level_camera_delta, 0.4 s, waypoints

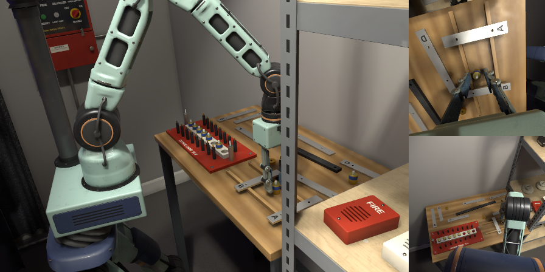R 135 539 800, 0 100 0, -87 0 -49, 38. Base. Camera 577, -4 44 90, 99 10 0

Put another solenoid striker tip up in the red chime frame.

R500500501500500500475
